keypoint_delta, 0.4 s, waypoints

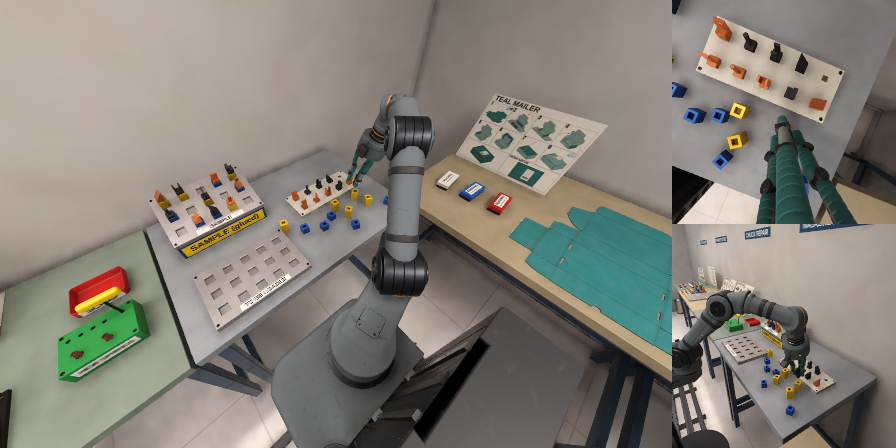R 72 553 712, -33 94 9, -24 -18 95, 26. Base. Camera 653, 0 75 66, 100 0 0

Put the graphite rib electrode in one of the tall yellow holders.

R507506497487495511493497493 B500501500
